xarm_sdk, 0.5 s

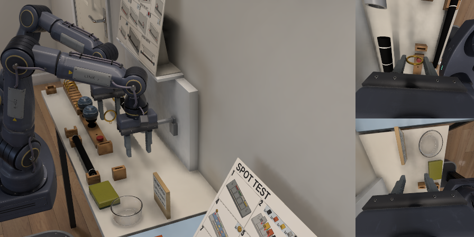R 392 -407 180, -1 0 -100, -100 -1 1, 50. L 388 -97 153, -1 1 -100, -100 -1 1, 46. Base. Camera 32 -1609 954, 33 82 -47, 92 -38 -2
right.set_servo_cartesian([391.9, -407.0, 180.0, 179.6, 0.1, -89.4])
right.set_gripper_position(389)
left.set_servo_cartesian([387.7, -97.4, 152.6, 179.6, 0.4, -89.4])
left.set_gripper_position(357)
base.move(0.0, 0.0, 0.0)

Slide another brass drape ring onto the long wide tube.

right.set_servo_cartesian([391.9, -407.2, 179.9, 179.6, 0.1, -89.4])
left.set_servo_cartesian([442.5, -173.7, 148.4, 179.8, 0.0, -89.4])
left.set_gripper_position(311)
